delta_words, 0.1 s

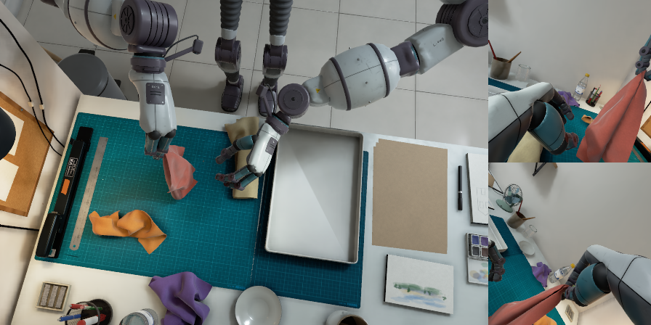R -183 730 252, -27 89 -36, 23 -31 -92, 0, tips 19 50 153, 25 68 155, 9 56 78. L -49 916 263, -83 53 -18, -12 14 98, 30, tips 21 -33 153, 30 -83 155, 6 -83 154. Base. Camera 1038, 1 96 29, 100 -1 0

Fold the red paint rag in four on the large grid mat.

R right 0t504513496i502487495m500500500 L open 1t500499500i500500500m500500500 B500500500
